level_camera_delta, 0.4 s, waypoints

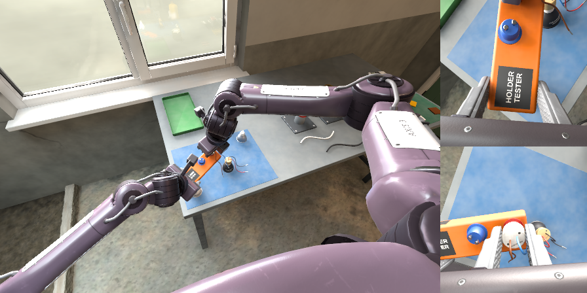R -30 560 433, -17 94 30, 70 -10 71, 27. L -102 606 348, 15 77 61, 75 31 -58, 55. Base. Camera 728, 0 78 63, 100 0 0

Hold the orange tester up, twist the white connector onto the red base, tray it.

R500498499499503501473 L500500500500498500490
